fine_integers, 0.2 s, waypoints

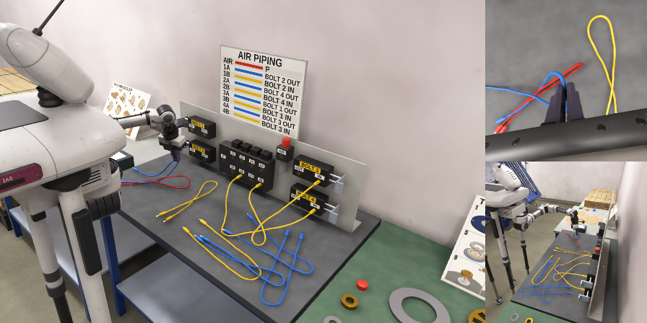R 718 235 1007, 23 6 -97, 22 -98 0, 5. Base. Camera -150 -853 1705, 69 57 -46, 65 -76 4
71782,23490,100683,-30699,-3425,-3743,479,0,0,0

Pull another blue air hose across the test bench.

71649,23543,106242,-30755,-2755,-4295,29,-8,6,0
